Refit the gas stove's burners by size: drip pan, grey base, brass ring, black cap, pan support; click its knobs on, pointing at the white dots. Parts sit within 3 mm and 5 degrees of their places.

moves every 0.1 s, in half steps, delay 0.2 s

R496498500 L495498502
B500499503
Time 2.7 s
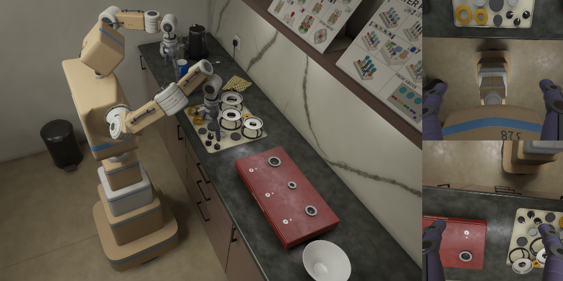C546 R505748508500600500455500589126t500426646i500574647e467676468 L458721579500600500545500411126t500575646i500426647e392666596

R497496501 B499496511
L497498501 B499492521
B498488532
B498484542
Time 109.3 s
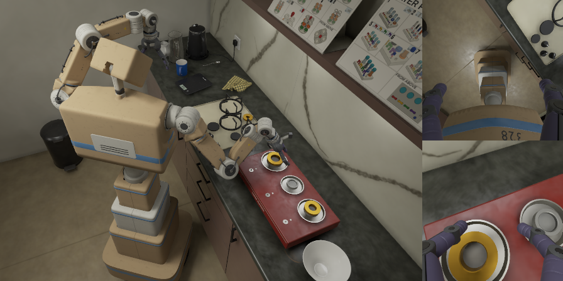C546 R598795514557582501502499400070t500456646i500543646e523783481 L434721591500600500597500476126t500575646i500426647e378666553

R465504603503472499500
R465502603503472499500
R465502603502474501500
R466502601502474501500
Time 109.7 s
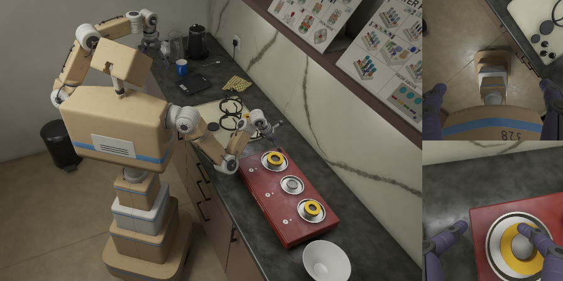C546 R591797537556582512522499402070t500456646i500543646e523785490 L434721591500600500597500476126t500575646i500426647e378666552

R466504601502474501500
R466502601503474499500
R464502601503476499500
R464502601500476500500
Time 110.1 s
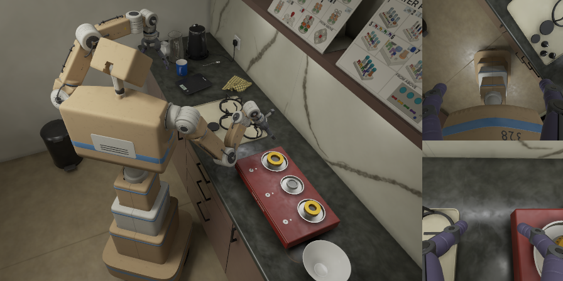C546 R584798560552582522540499408070t500456646i500543646e522785503 L434721591500600500597500476126t500575646i500426647e378666552

R465504603500476500500
R466504601503478499500
R465504603503478499500
R465504603502480501500
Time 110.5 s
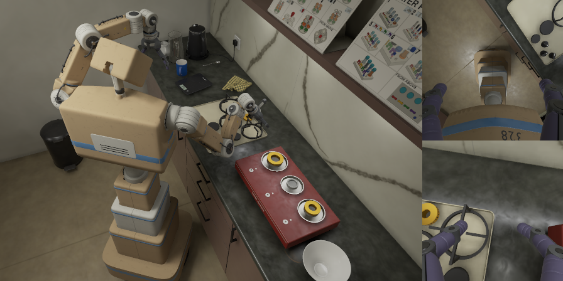C546 R577800582548582530554499416070t500456646i500543646e518785517 L434721591500600500597500476126t500575646i500426647e378666552

R466508601502480501500
R466518597503482499500
R466534593503484499500
R471546582503486499500
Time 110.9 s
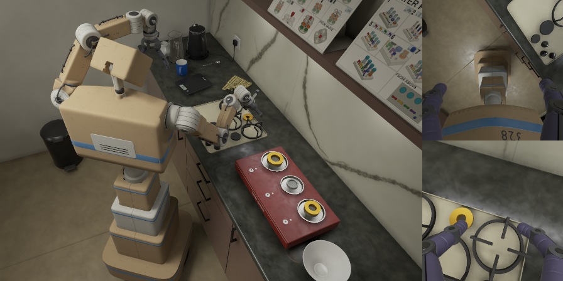C546 R570803605543582537566500425070t500456646i500543646e512781532 L434721591500600500597500476126t500575646i500426647e378666552

R480554555502490501500
R486554529500494500500
R492542512
R495526502
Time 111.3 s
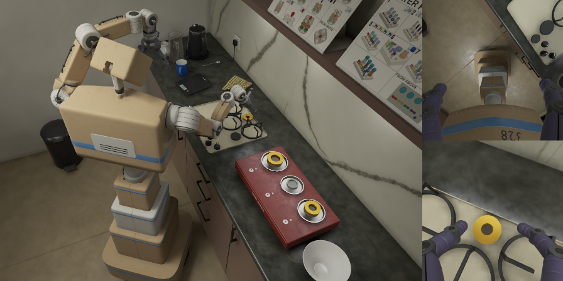C546 R566814619540582540571500430070t500456646i500543646e505779541 L434721592500600500597500476126t500575646i500426647e378666552

R496512498
hold
hold
hold
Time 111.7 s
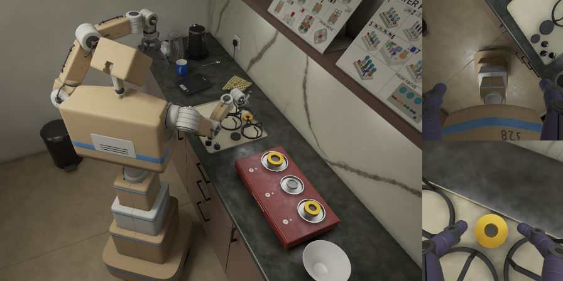C546 R566818619540582541572500430070t500456646i500543646e504779541 L434721591500600500597500476126t500575646i500426647e378666552

R497506496503496499500
R495518496503494499500
R495530497500494500500
R495538497500496500500
R497532496
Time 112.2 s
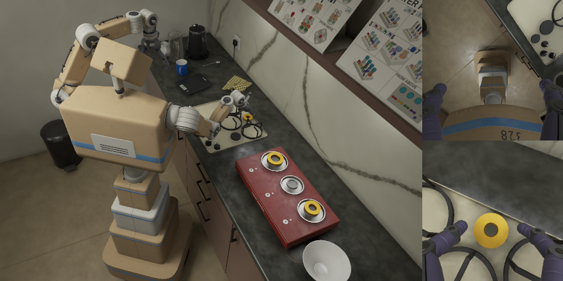C546 R565822619539582542574500432070t500456646i500543646e502780540 L434721591500600500597500476126t500575646i500426647e378666552

R497520496
hold
R496498498
hold
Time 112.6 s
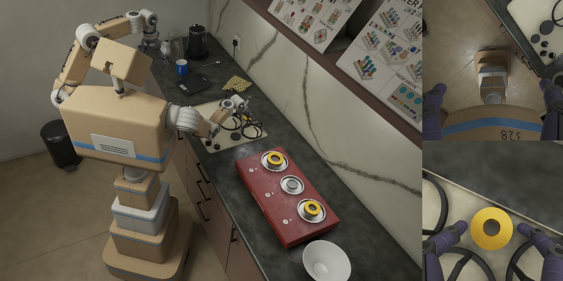C546 R565828619538582543574500433070t500456646i500543646e502781540 L434721591500600500597500476126t500575646i500426647e378666552

Rt500505500i500495500
hold
Rt500505500i500495500
Rt500505500i500495500
Rt500505500i500495500
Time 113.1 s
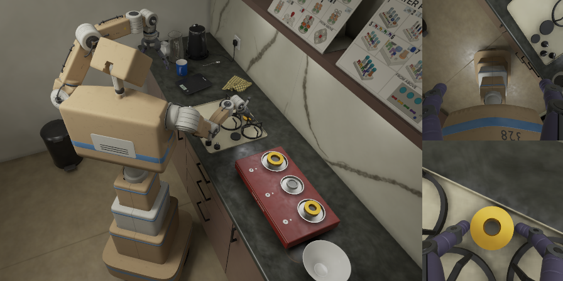C546 R565828619538582543574500433061t500461646i500539646e501781540 L434721591500600500597500476126t500575646i500426647e378666552

Rt500505500i500495500
Rt500501500i500499500
Rt500508499i500487498
Rt500516496i500475494
Rt500523493i500466489
hold
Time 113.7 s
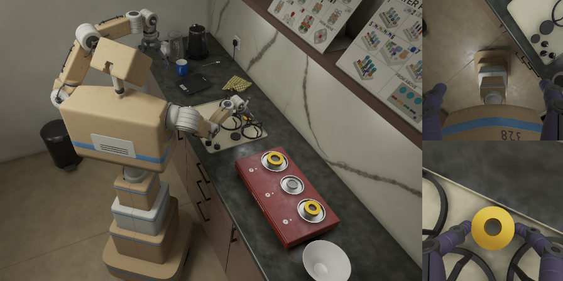C546 R565828619538582543574500433054t500465646i500535647e502781540 L434721591500600500597500476126t500575646i500426647e378666552

Rt500524494i500466489
Rt500523494
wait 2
R496492498 L496494498
R498484499e500482504 L496486498e504490506
R498470499e496464509 L495472496e502476505
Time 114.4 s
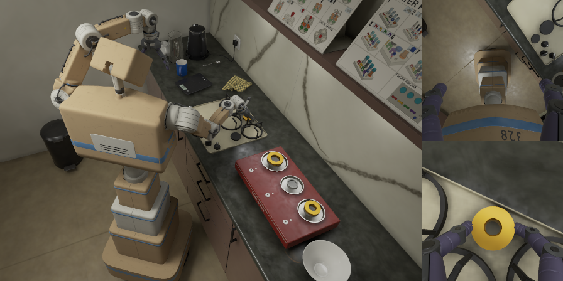C546 R565828619538582543574500433052t500466646i500534646e501781540 L434721591500600500597500476126t500575646i500426647e378666552

R497454496e491454514 L495460496e502466505
R495444496e491450514 L495450497e504464506
R496444498e496448513 L495448497e505466507
R498450499e497450512 L496454498e505466507
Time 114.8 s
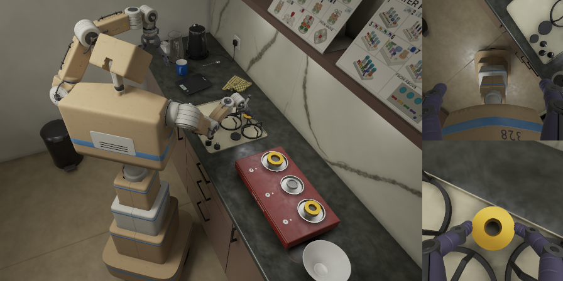C546 R565822619538582543574500433052t500466646i500534646e500773541 L434714591500600500597500476126t500575646i500426647e378658552

R499454497e497452510 L498458499e505466507
R497454496e498452508 L496458498e504464506
R496456498e498452508 L495458497e504464506
R496456498e497452510 L495458497e504464506
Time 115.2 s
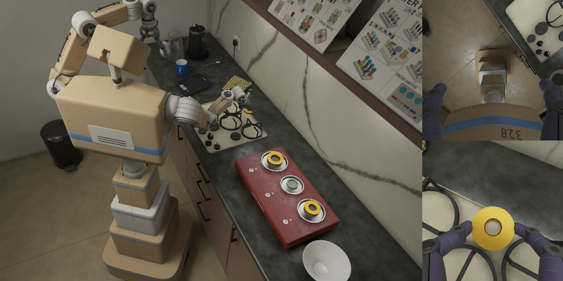C546 R565812619538582543574500433052t500466646i500534646e499763543 L434704591500600500597500476126t500575646i500426647e378650553

R496456498e497452510 L497460496e504466506
R496456498e498452508 L497460496e505466507
R497458496e498452508 L496460498e504464506
R497456496e497450510 L495458497e504464506
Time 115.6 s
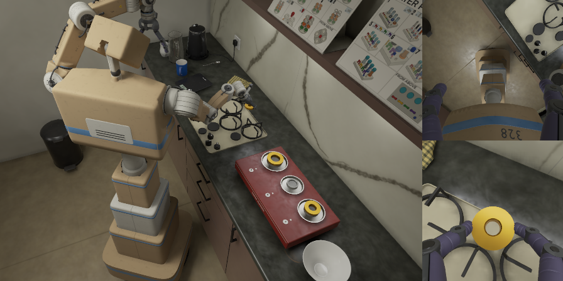C546 R565803619538582543574500433052t500466646i500534646e497753544 L434695591500600500597500476126t500575646i500426647e377641553

R497456496e497450510 L495458497e504464506
R496462498e497450510 L495464497e504464506
R496474498e497458510 L496478498e504472506
Re499476511
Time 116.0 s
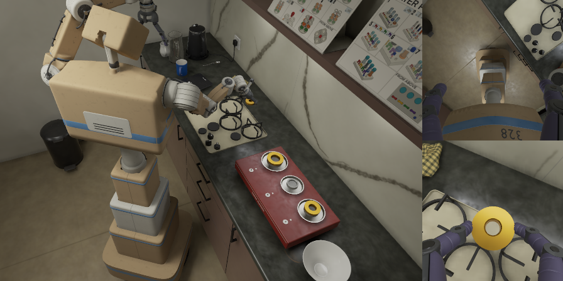C546 R565795619538582543574500433052t500466646i500534646e496743546 L434687591500600500597500476126t500575646i500426647e377632553

hold
hold
L495496496
hold
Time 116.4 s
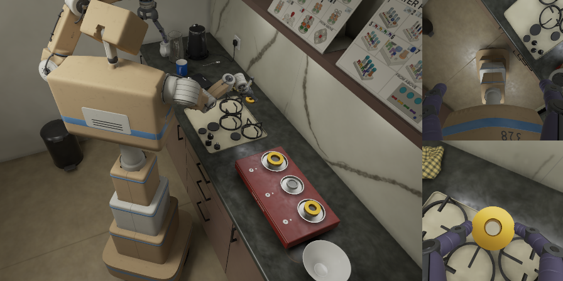C546 R565793619538582543574500433052t500466646i500534646e496741547 L434685592500600500597500476126t500575646i500426647e377630553

R496494494
R499494484500502500500
R504496469500504500500
R511496445500508500500
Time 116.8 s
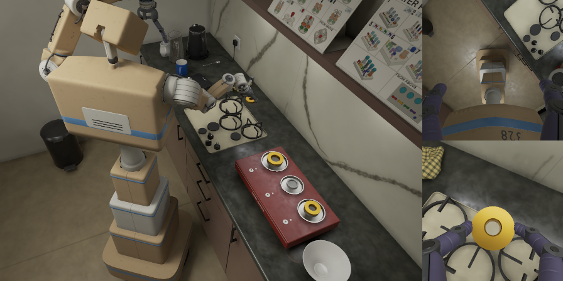C546 R565793618538582543574500433052t500466646i500534646e495742546 L434685591500600500597500476126t500575646i500426647e377630553

R516496426501510498500
R522496409500514500500
R525498399500516500500
R525498399500516500500
